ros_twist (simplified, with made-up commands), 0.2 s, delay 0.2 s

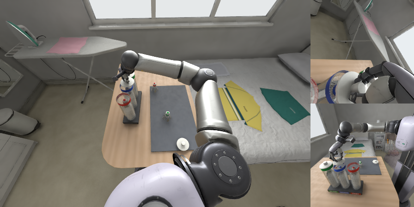R 579 -22 304, -1 0 -100, 96 28 -1, 19, tips 12 22 105, 20 52 106, 5 55 105, -8 34 53. Base. Head -21 57. Camera 117 -25 734, 50 -19 -84, -36 -93 0

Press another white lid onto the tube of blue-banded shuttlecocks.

twist: {linear: {x: -0.001, y: 0.003, z: -0.003}, angular: {x: 0.00, y: 0.00, z: 0.00}}
gripper: {position: 0.004}
thumb: {thumb_x: 0.000, thumb_y: 0.000, thumb_z: 0.000}
index: {index_x: 0.000, index_y: 0.000, index_z: 0.000}
middle: {middle_x: 0.000, middle_y: 0.000, middle_z: 0.000}
ring: {ring_x: 0.000, ring_y: 0.000, ring_z: 0.000}
cmd_vel: {linear: {x: 0.000, y: 0.000}, angular: {z: 0.00}}
head: {pan: 0.00, tilt: 0.00}
